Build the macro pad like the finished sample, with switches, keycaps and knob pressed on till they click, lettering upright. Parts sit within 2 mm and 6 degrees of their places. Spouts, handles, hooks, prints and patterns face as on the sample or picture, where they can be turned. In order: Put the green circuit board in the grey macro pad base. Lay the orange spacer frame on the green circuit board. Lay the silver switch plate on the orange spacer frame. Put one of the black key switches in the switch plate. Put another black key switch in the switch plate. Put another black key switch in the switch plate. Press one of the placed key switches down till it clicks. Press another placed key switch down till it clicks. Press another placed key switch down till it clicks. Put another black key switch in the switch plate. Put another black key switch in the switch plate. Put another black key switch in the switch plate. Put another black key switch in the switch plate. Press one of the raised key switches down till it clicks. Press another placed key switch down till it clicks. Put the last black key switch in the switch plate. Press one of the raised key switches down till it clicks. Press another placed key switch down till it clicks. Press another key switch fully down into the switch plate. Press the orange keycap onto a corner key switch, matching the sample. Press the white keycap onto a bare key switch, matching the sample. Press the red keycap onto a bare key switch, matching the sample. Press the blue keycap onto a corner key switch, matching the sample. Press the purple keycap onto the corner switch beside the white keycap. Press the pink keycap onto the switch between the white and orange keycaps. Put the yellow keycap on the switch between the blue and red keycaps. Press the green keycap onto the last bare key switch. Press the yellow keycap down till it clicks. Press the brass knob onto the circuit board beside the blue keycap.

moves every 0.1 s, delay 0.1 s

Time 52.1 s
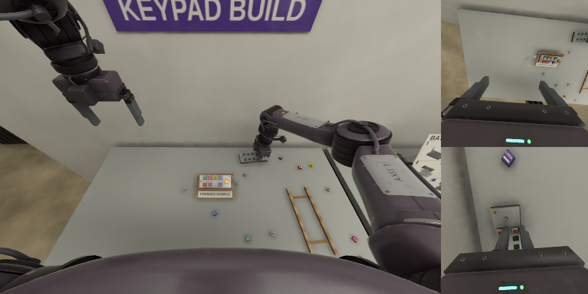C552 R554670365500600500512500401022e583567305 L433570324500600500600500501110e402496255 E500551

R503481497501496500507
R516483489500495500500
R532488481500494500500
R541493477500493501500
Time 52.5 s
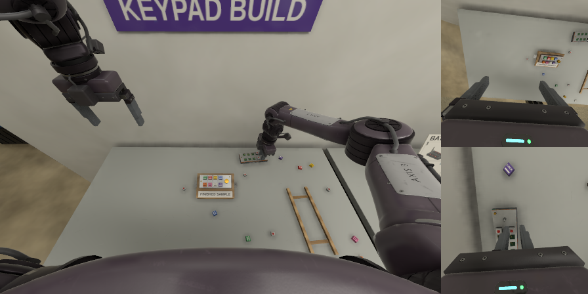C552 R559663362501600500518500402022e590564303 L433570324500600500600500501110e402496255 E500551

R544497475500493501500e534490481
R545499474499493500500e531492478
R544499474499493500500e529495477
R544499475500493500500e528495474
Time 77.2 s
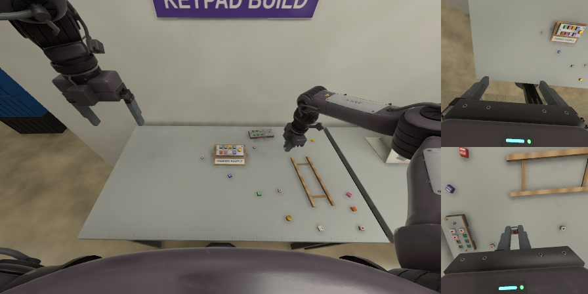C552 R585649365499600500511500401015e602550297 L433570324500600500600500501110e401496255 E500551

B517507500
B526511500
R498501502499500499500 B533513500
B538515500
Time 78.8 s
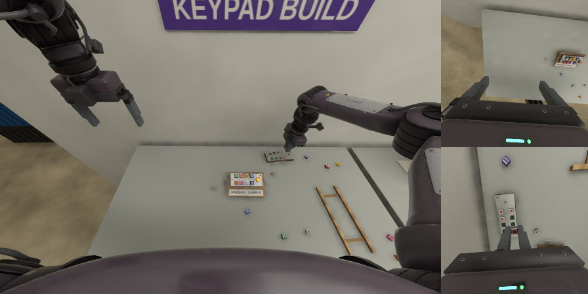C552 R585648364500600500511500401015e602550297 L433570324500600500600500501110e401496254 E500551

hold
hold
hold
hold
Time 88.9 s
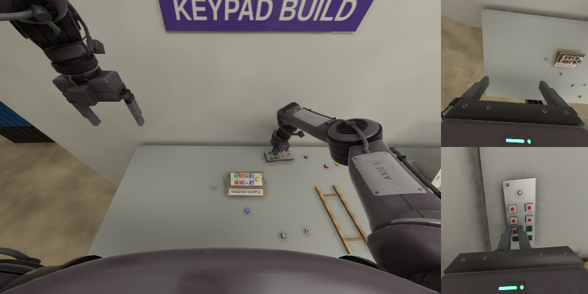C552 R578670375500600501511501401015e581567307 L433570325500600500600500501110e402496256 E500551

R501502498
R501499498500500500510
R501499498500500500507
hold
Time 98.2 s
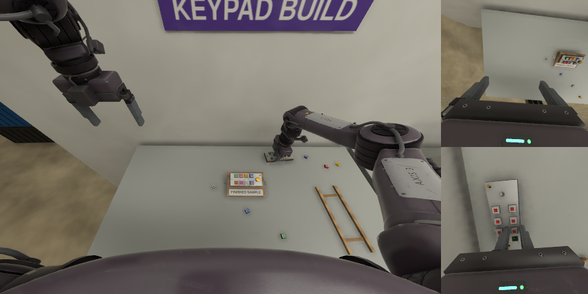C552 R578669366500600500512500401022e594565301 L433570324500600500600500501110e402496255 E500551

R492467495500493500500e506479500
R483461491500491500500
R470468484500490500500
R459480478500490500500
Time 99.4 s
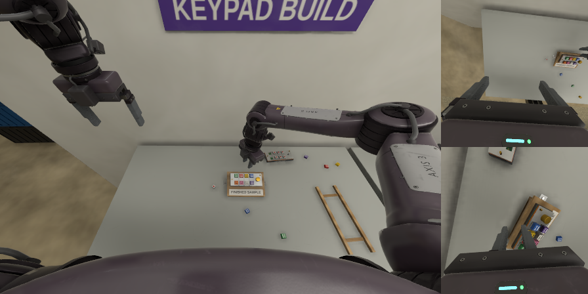C552 R531651342500600500552500415029e590554304 L433570325500600500600500501110e402496255 E500551

R453499476500490501500
R453500476500490501500e465501511
R453504476500490500500
R455509477500490500500
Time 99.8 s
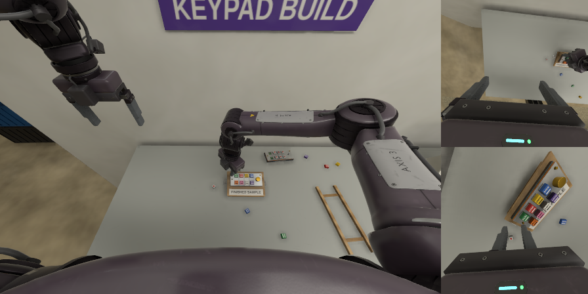C552 R510651332500600500565500424029e577555308 L433570325500600500600500501110e402496255 E500551

R463521481500490500500
R473534485500491500500
R485538491500492501500
R495534496500494501500
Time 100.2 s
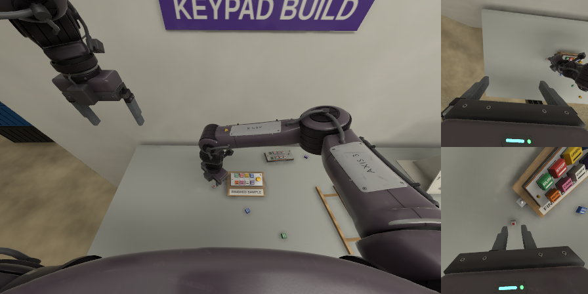C552 R495663324501600500575499434029e562561310 L434570325500600500600500501110e403496255 E500551

R501526499
R501517499
R501508499
hold
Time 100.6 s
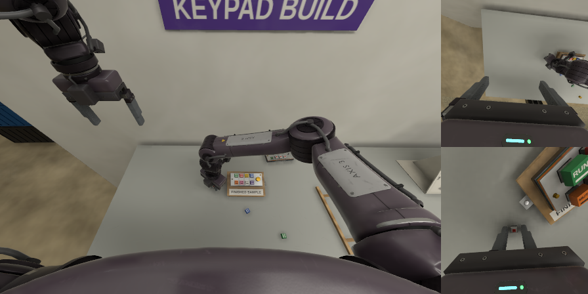C552 R494673324500600500578500437029e557568309 L434570325500600500600500501110e402496255 E500551

hold
hold
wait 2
R502500500
hold
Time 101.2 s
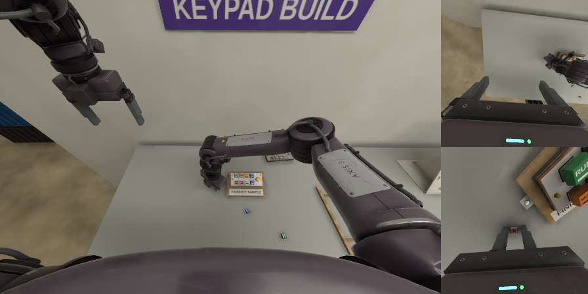C552 R494673324500600500578500437029e557568309 L434570325500600500600500501110e402496255 E500551

hold
hold
R501499499500500500471
hold
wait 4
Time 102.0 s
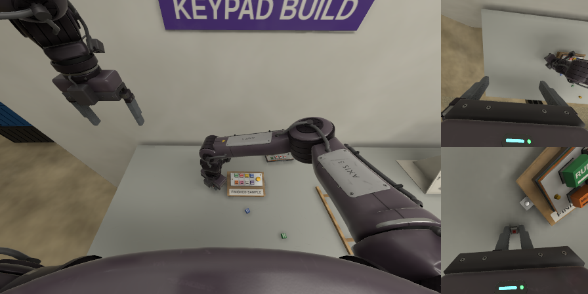C552 R494673324500600500578500437016e558568309 L434570325500600500600500501110e402496255 E500551

hold
hold
R501494499
R502485499500503500500
R504473501500506500500
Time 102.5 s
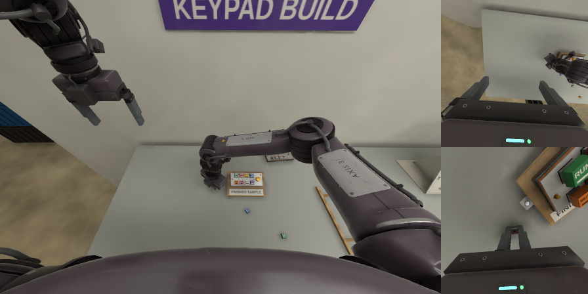C552 R494673324500600500578500437015e558568309 L434570325500600500600500501110e402496255 E500551

R508461503500507500500e513478503
R515458507500508500500
R526462514500509500500
R535473519500510500500
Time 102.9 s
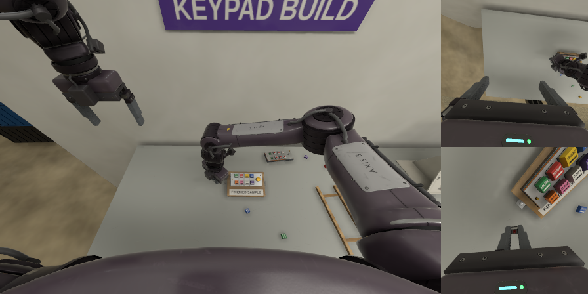C552 R498658327500600500571500429015e564560310 L434570325500600500600500501110e402496255 E500551

R541486524500510500500e526481497
R544495526500509500500e524483497
R544497526500509500500e523492494
R544499525500509500500e523498495
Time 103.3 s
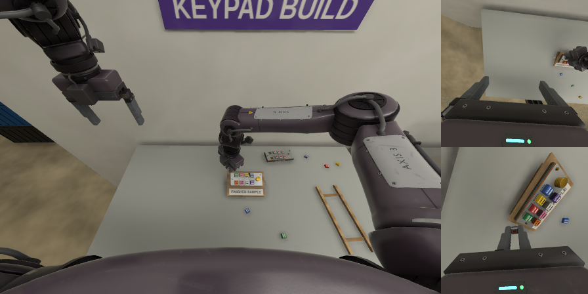C552 R515650337500600500559500420015e577552308 L433570325500600500600500501110e402496255 E500551

R545500526500509500500e520501494
R545500526500509500500e517500495
R545500526500509500500e513499496
R545499526501509500500
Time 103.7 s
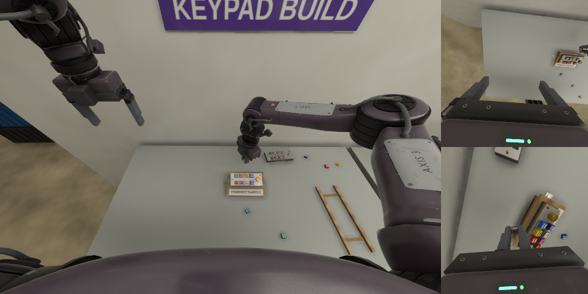C552 R534650349500600500548500412015e586551305 L433570325500600500600500501110e402496255 E500551

R544499526501509499500
R544500525500509499500
R544501525500509500500
R542507524501509500500
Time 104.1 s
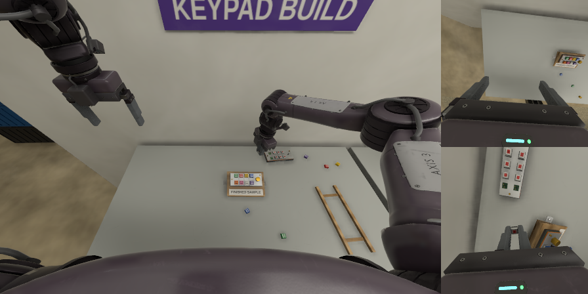C552 R553650362500600500535500406015e590552304 L433570325500600500600500501110e402496255 E500551

R538518522501509500500
R529525517500509500500
R517529509500509500500
R507526504501508500500
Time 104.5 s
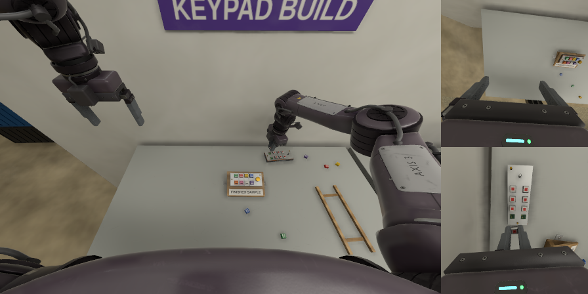C552 R570658372500600500521500402015e586558305 L433570324500600500600500501110e401496255 E500551

R503520500501506499500
R500511498501504499500
R500504497500502500500
hold
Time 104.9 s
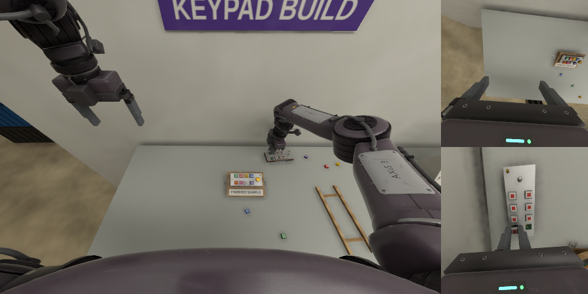C552 R572667373500600500512500401015e582565306 L433570324500600500600500501110e402496255 E500551

hold
hold
hold
R499499497
hold
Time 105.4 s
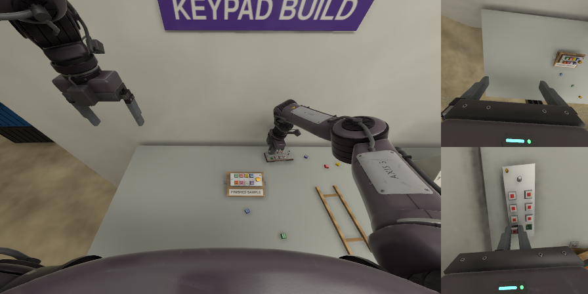C552 R572667373500600500511500401015e582565306 L433570324500600500600500501110e402496255 E500551

hold
R500499497
hold
hold
R500500498
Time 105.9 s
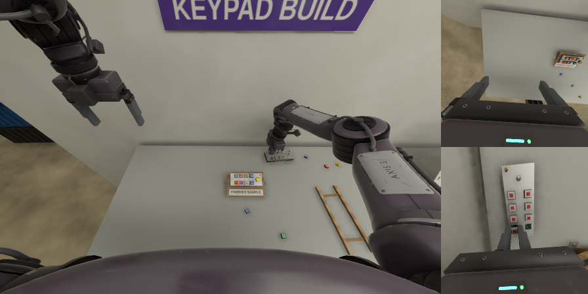C552 R572667373500600500511500401015e582565306 L433570324500600500600500501110e402496255 E500551

R500502498
R500504497
R500505497
R501506498
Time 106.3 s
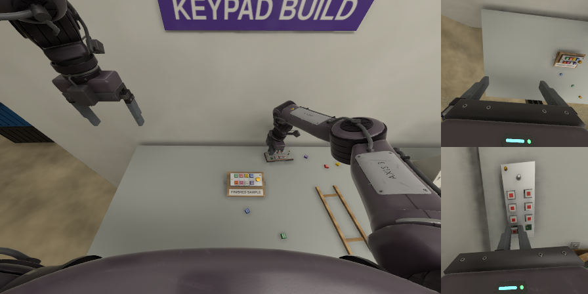C552 R572669373500600500511500401015e581566306 L433570324500600500600500501110e402496255 E500551

R501509498
hold
R500507498
hold
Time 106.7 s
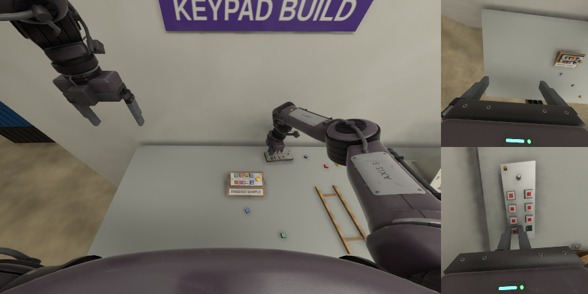C552 R572670374500600500511500401015e580567307 L433570325500600500600500501110e402496256 E500551

hold
R500503498
R500500498500499500510
R500499498500499500507
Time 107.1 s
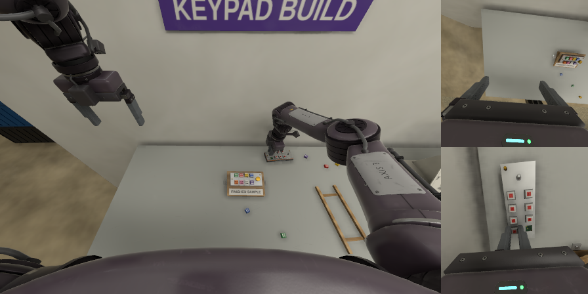C552 R572669374500600500511500401015e580567307 L433570325500600500600500501110e402496256 E500551

hold
hold
R500498497
R500494497
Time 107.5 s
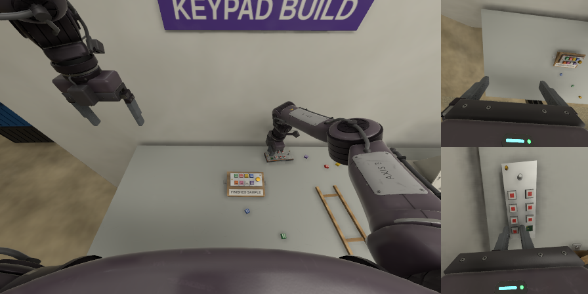C552 R572669373500600500512500401022e580567306 L433570324500600500600500501110e402496255 E500551

R501491498
R501490498
R500491497
R500494497
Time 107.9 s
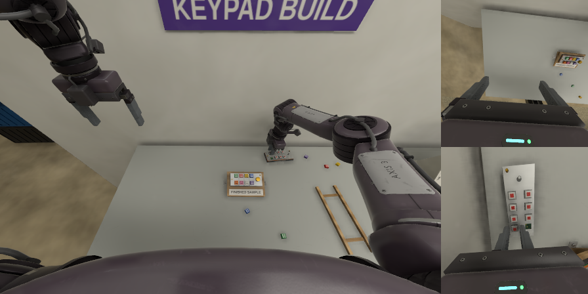C552 R572666373500600500512500401022e582565306 L433570324500600500600500501110e402496255 E500551

hold
hold
R500499498500500500488
hold
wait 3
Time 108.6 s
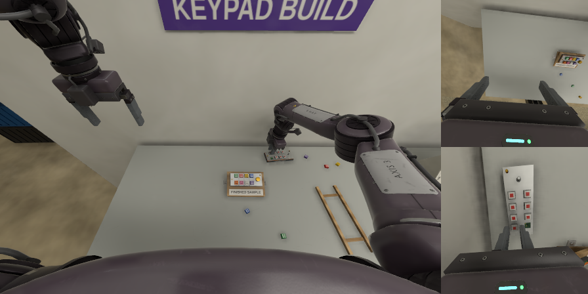C552 R572665373500600500512500401022e583564306 L433570324500600500600500501110e402496255 E500551

hold
R500500498
R500505498
R500511498
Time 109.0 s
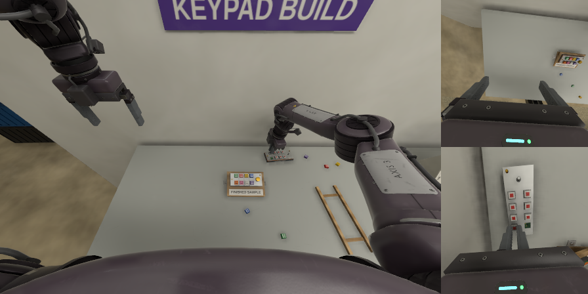C552 R572665373500600500512500401010e583564306 L433570324500600500600500501110e402496255 E500551

R499512498
R499512497
R500513497
R500514497
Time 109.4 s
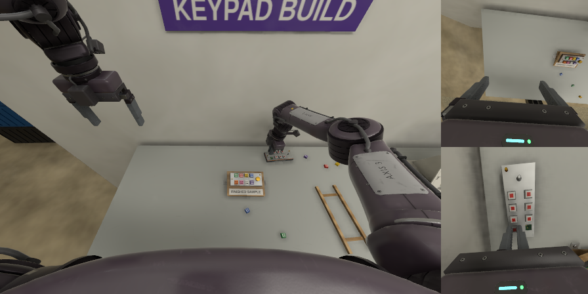C552 R572668374500600500512500401010e580567307 L433570325500600500600500501110e402496256 E500551

hold
R500512497
R500501497
R501490497
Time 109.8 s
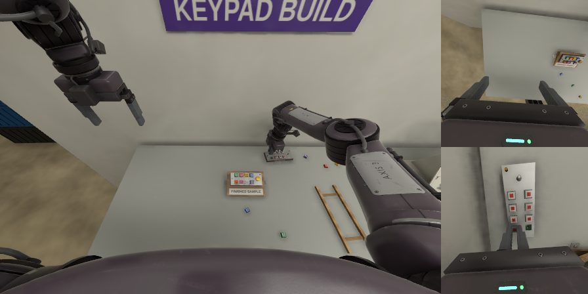C552 R572668375500600500512500401010e580567308 L433570326500600500600500501110e402496257 E500551

R511489499
R521494499501501500500
R515503497
R505509497
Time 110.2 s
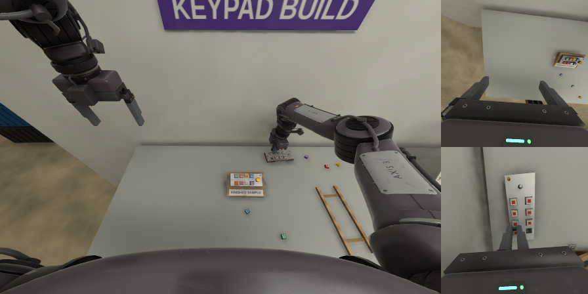C552 R576666373500600500511500401010e583565305 L433570324500600499600500501110e402496254 E500551

R500511498
R500510498
R500512498
R500514498
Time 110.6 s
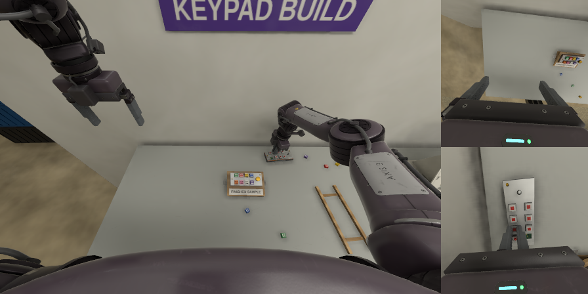C552 R578668375500600501511501401010e581567307 L433570325500600500600500501110e402496256 E500551

hold
R500512498
R500501498
R500490498
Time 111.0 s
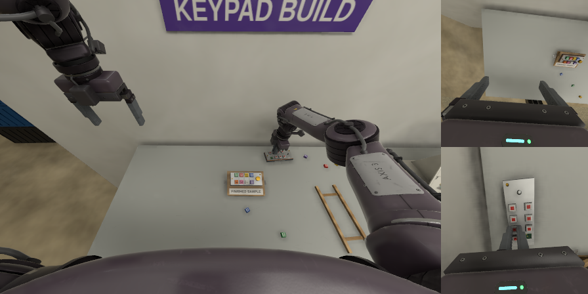C552 R578668376500600501511501401010e580568308 L434570326500600500600500501110e403496258 E500551

R500487498
hold
hold
hold
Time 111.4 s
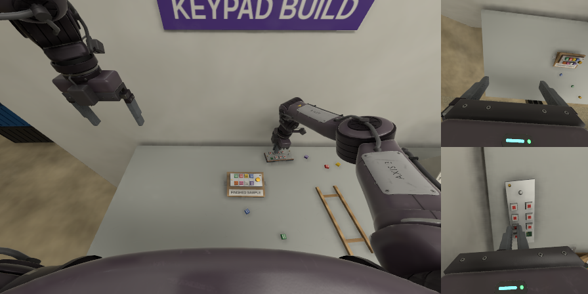C552 R577665373500600500511500401010e584564304 L433570324500600499600500501110e401496254 E500551

R499489498
R500479497500500500520
R506469491500501500500
R512464482
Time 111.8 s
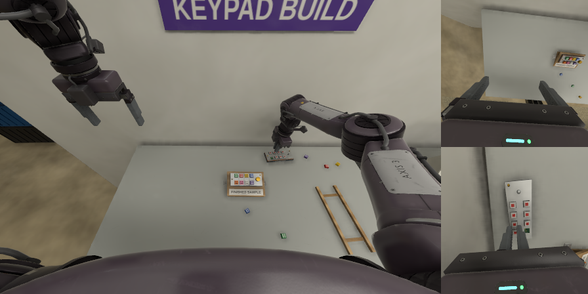C552 R578660373500600500511500401010e587561304 L433570325500600500600500501110e402496255 E500551

R519471470500501501500e539478480
R525483460
R529493456499501500500
R528498456499502500500
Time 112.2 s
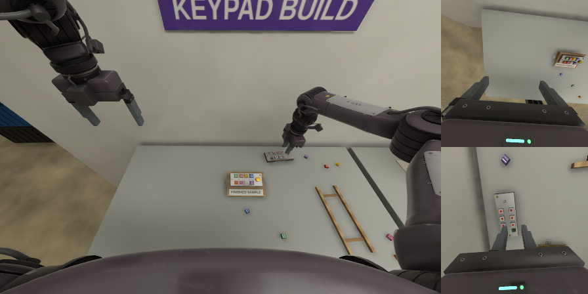C552 R586649362500600501510501400030e606552295 L433570324500600500600500501110e402496255 E500551

R528500457
R528500457500501500500
R528499456
R528499455500501500500
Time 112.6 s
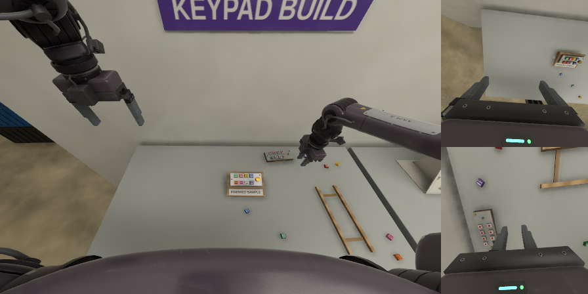C552 R598648343500600501507501400030e621551277 L433570325500600499600500501110e401496255 E500551

R528500456
R529500456499501500500
R528499457
R528499458500501500500
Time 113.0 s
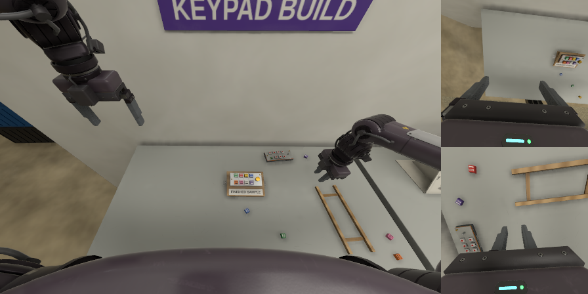C552 R612648324500600500506500400030e631552258 L433570325500600500600500501110e401496256 E500551

R528499457500502500500
R528500456
R528500456500501500500
R527499457500501500500e496507457
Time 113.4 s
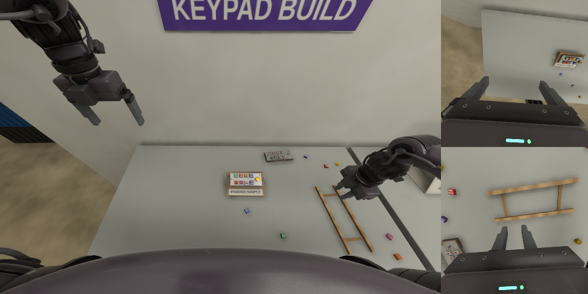C552 R625648306500600500504500400030e634554237 L433570325500600500600500501110e401496256 E500551

R527499456e494506458
R527500457500501500500e493496463
R528500456e492489468
R529499457500501499500
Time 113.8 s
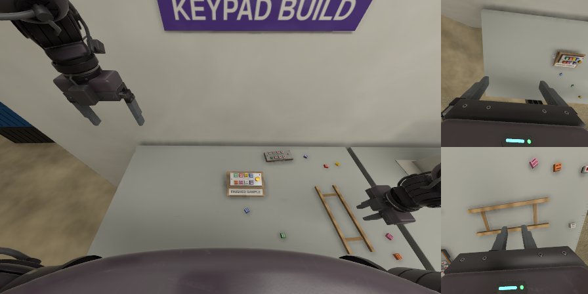C552 R637649287499600501502501400030e631555217 L433570325500600500600500501110e401496256 E500551

R528499458500502499500
R527499459
R523499464500501500500
R518499470e492499487
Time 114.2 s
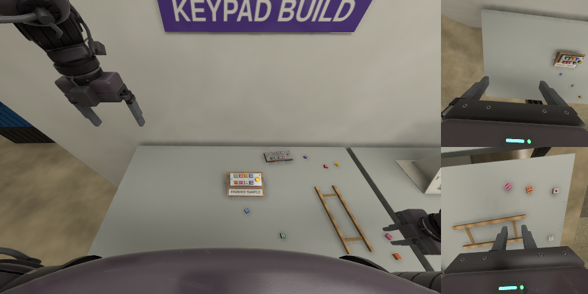C552 R651649269500600501500501400030e627552204 L433571325500600500600500501110e401496257 E500551

R513499479500501500500
R509499485
R504499492
hold
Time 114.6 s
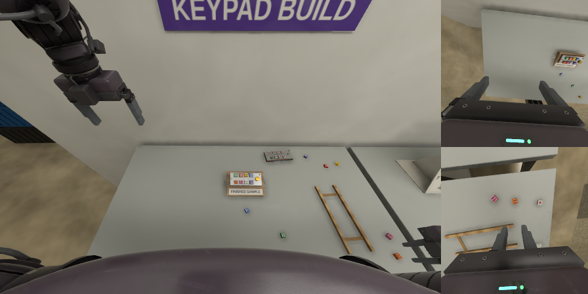C552 R657648259500600500499500400030e624551199 L433570325500600500600500501110e401496257 E500551

hold
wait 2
R498499500
R498499501
hold
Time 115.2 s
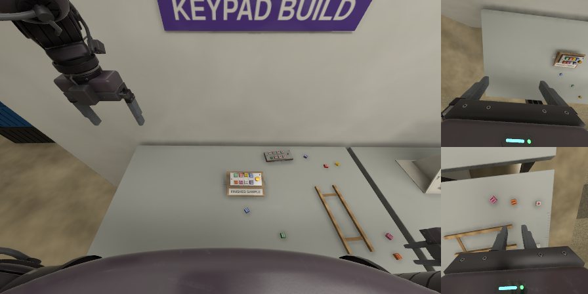C552 R658649258500600500499500400030e624551199 L433570325500600500600500501110e401496257 E500551

hold
hold
B499498496
B494493484
B489488470
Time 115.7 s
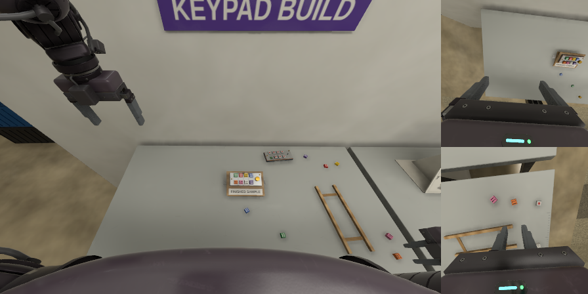C552 R658648259500600500499500400030e625551199 L433570325500600500600500501110e402496256 E500551

B487486464
B490488472
hold
hold
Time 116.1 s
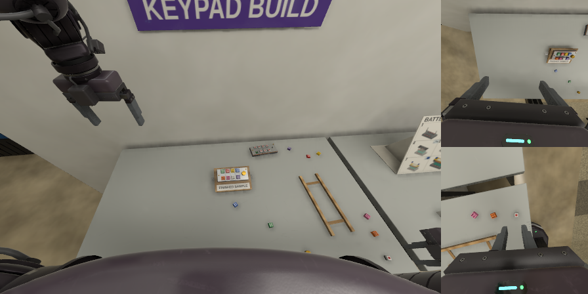C552 R657649258500600501499501400030e623551199 L433570325500600500600500501110e400496257 E500551

hold
hold
hold
hold
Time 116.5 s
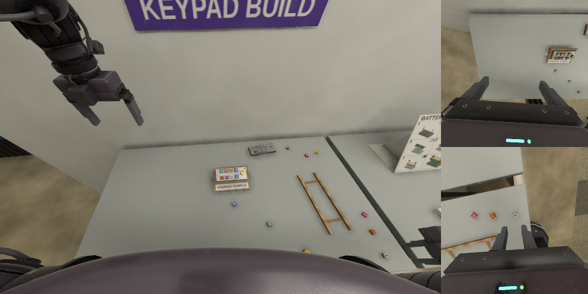C552 R657648259500600500499500400030e625551198 L433571325501600499600499501110e402496256 E500551

hold
hold
hold
hold
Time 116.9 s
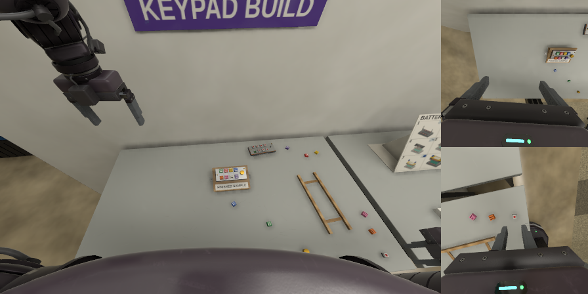C552 R657649259500600501499501400030e623551200 L433570325500600500600500501110e401496257 E500551

R498507500 L497500500
R499518499 L499499498
R499530498
R499539499
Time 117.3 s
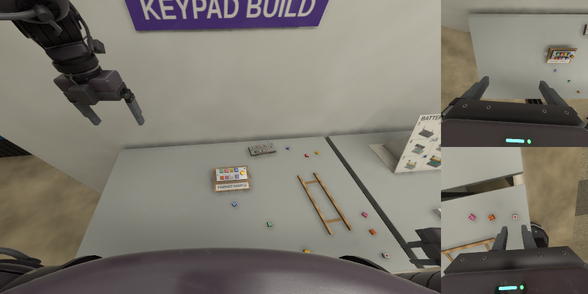C552 R658652259500600500499500400030e625551200 L433570325500600500600500501110e402496256 E500551

R499538500e508509517
R499531500e506509514
R499522499500500499500e506507513
R498515499e504503510
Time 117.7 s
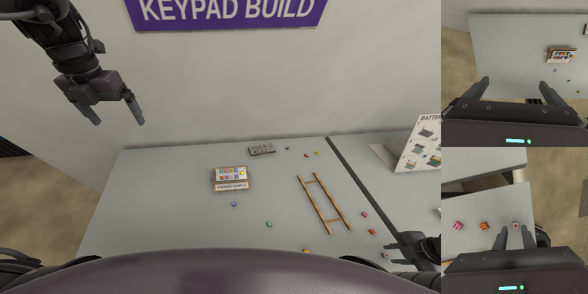C552 R657669259500600500499500400030e628554207 L433570325500600500600500501110e401496256 E500551

R498507499e502502505
hold
R500499498
hold
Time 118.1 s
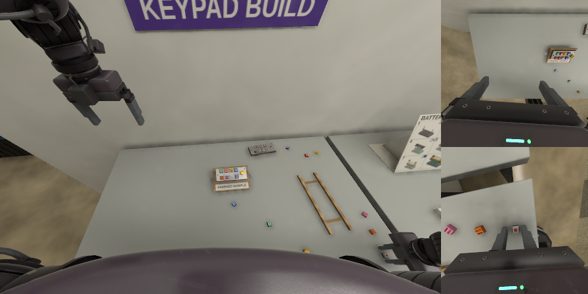C552 R657673259500600500499500400030e629555209 L433570325500600500600500501110e401496256 E500551

hold
hold
hold
R500500498500501500470
hold
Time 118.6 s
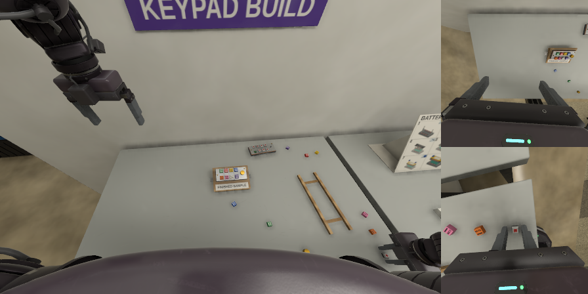C552 R657673259500600500499500400030e629555209 L433570325500600500600500501110e401496256 E500551

hold
hold
hold
hold
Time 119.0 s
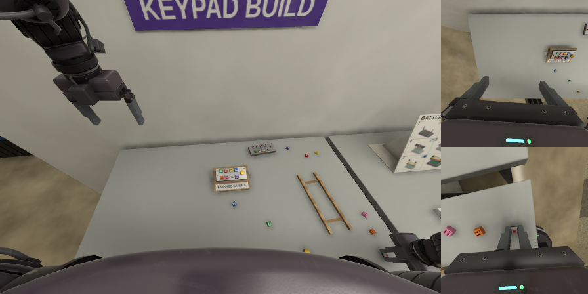C552 R658674259500600500498500400015e629555209 L433570325500600500600500501110e401496256 E500551

R499497499
R498488500500499500500
R496479502
R487474512500499500500
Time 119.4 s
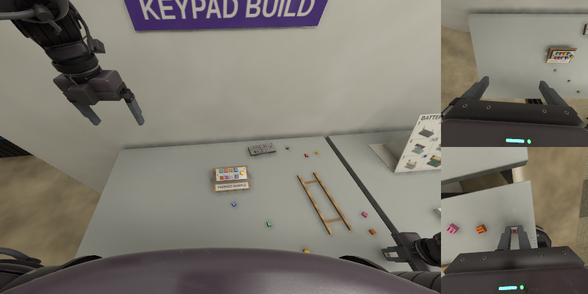C552 R657670259500600500499500400015e628555208 L433570325500600500600500501110e401496256 E500551

R477474523500498500500
R470482533e504503510
R466491538500498500500e508506521
R464497540500498500500e510504528
